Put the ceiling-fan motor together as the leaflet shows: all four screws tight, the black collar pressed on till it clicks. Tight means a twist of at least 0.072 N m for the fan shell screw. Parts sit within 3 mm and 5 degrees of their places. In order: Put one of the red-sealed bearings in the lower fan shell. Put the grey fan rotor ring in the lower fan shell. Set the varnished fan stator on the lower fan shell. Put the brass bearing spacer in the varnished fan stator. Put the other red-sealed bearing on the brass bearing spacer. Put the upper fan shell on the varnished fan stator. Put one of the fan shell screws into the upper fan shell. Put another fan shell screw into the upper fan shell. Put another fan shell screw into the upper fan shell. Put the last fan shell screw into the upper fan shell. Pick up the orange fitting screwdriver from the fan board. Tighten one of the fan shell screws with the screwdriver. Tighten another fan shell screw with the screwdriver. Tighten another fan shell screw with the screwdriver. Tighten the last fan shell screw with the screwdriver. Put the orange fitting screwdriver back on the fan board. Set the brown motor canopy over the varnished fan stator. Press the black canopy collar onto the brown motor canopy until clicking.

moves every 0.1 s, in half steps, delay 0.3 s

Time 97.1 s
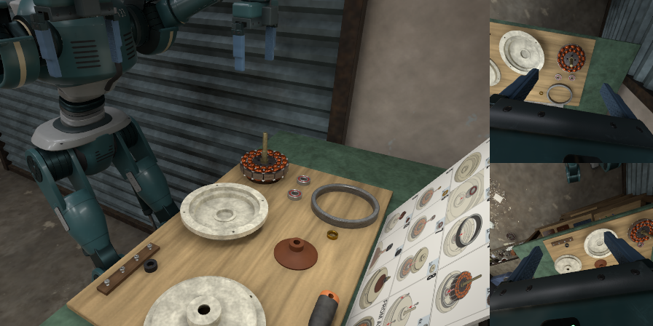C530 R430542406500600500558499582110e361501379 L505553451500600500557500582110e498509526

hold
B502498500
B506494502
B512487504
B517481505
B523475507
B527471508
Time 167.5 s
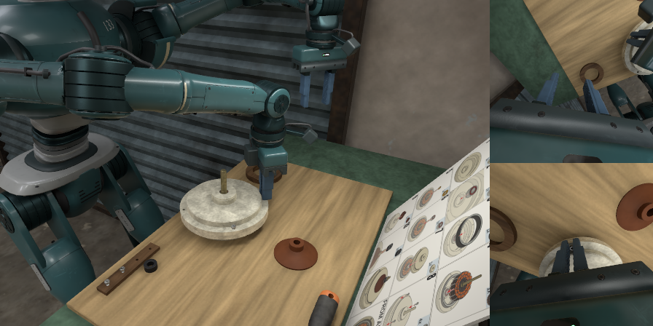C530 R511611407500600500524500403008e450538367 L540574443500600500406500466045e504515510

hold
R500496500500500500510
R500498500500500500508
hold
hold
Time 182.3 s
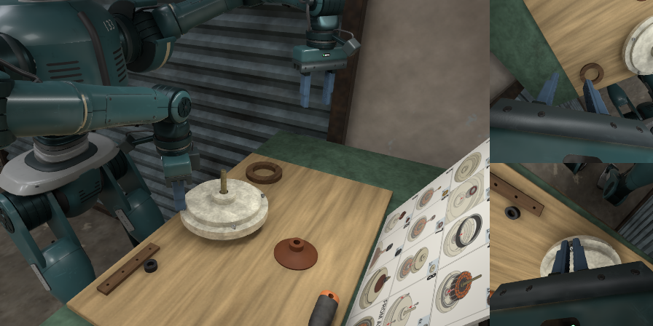C530 R467610395500600501474499597008e429534333 L540574443500600500406500466045e504515510

R500504500
R500508500
R500510500
R500508500
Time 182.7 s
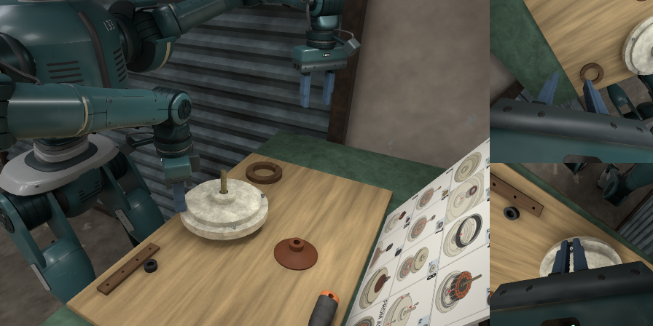C530 R467611395500600501474499597008e429534333 L540574443500600500406500466045e504515510

R499506498
hold
hold
R499502498
R499498498
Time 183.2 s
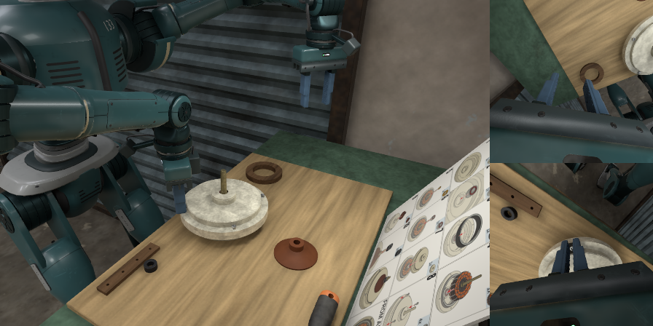C530 R467612395501600501474499597008e429535334 L540574443500600500406500466045e504515510

R499496498
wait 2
R499496498498500501510
R499496498500500500508
R500500500500500500500
hold
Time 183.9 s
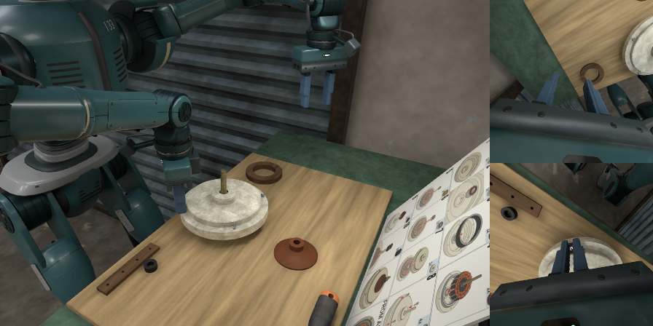C530 R466611395500600501474500597009e429535334 L540574443500600500406500466045e504515510

R502486499
R504458495
R515450482502514499503
R533466462504542500500e480480486
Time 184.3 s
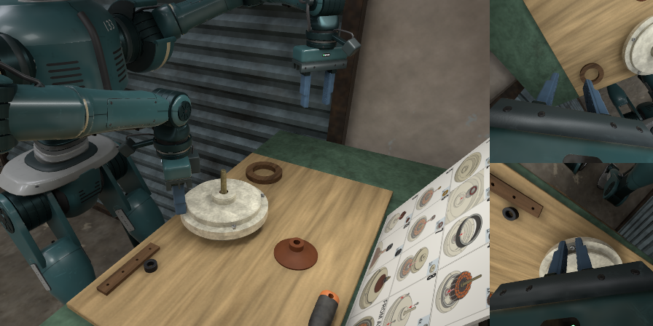C530 R466611395500600501474499597016e429534333 L540574443500600500406500466045e504515510

R549486445507564503503
R557500436508572502500
R561506431509574499503
R562508428508576498500
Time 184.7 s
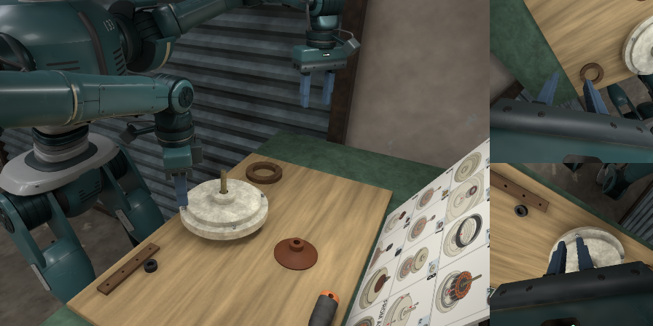C530 R473603388500600503500497600022e425531331 L540574443500600500406500466045e504515510

R563508430508576498503
R565508429507576496500
R565508429506576494503e500504500
R564506427505576492500
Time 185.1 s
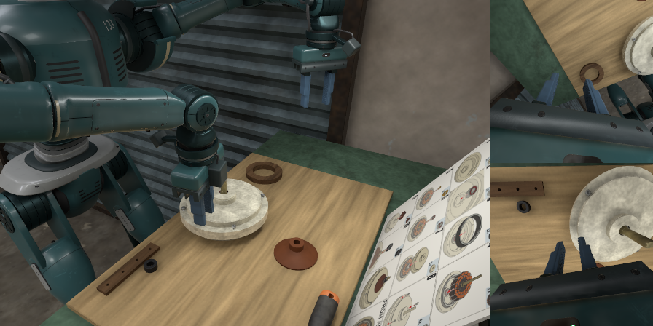C530 R486604374504600509552490585028e422534328 L540574443500600500406500466045e504515510

R565506429505576492503
R564508427505576492500
R564508427503576493500
R564508427502574492500
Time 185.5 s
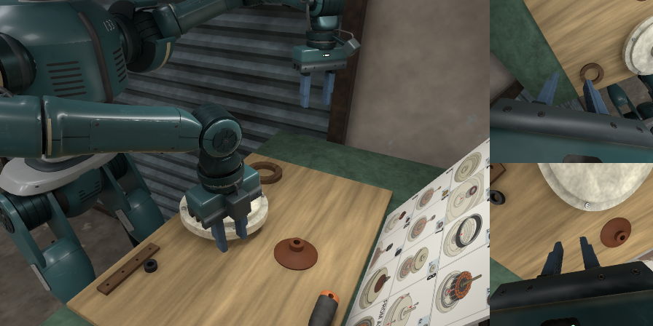C530 R497605360512599509585485551034e423536328 L540574443500600500406500466045e504515510

R565508426499576491500
R563506425499576491500
R557510431499568491503
R548516443498556492500
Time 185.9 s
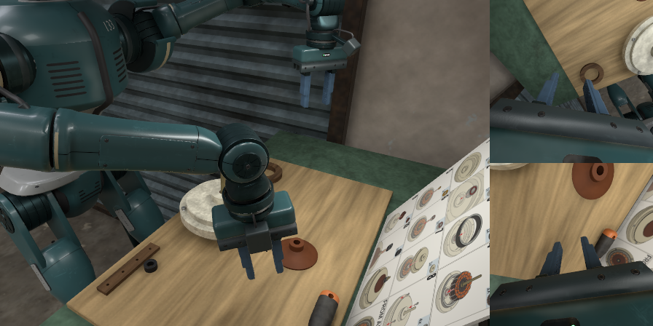C530 R512607343521598501597479491034e428539332 L540574443500600500406500466045e504515510

R531518463497538495500
R514510485498518497500
hold
hold
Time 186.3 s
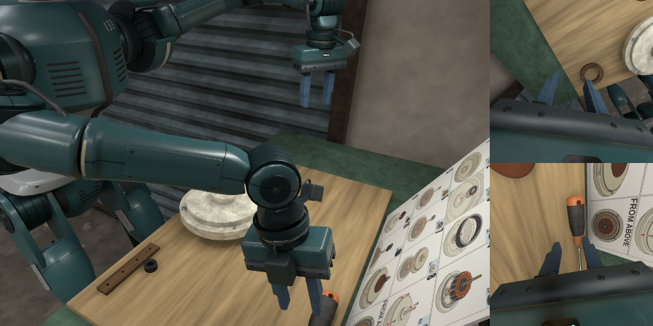C530 R522609332524597492586475455037e435543340 L540574443500600500406500466045e504515510

hold
hold
hold
R502518496500498500500
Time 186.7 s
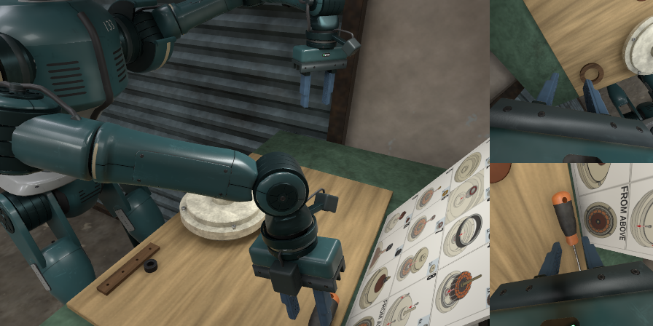C530 R523610331525596491583474452037e435543340 L540574443500600500406500466045e504515510

R508534493
R510544494501498502500
R510540497
R508534498
R506526499
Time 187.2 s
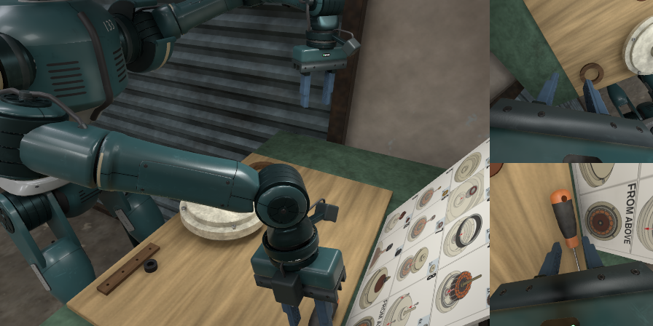C530 R524615330525597491584474452037e437547342 L540574443500600500406500466045e504515510

hold
R500506500
R500504500500500500463
hold
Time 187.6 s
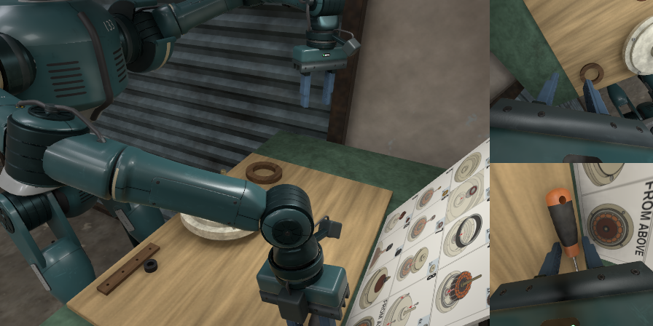C530 R525620329524597491584474453037e439551346 L540574443500600500406500466045e504515510

hold
hold
hold
hold
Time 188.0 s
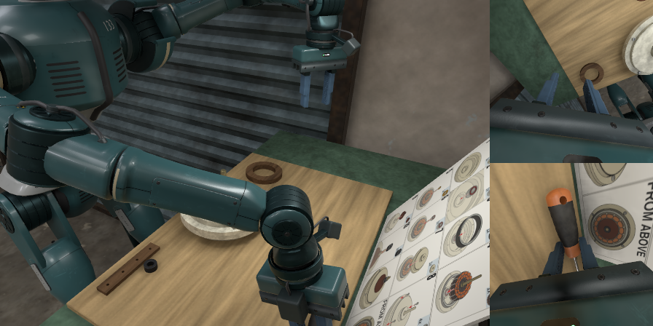C530 R525621329524597491584475453027e440551346 L539574443500600500406500466045e504515510

R501480502
R499460505 L498496497
R496444509 L487480482
R495442515 L475458466
R493434523502500499500 L464440447
R489424537505500497500 L458434437
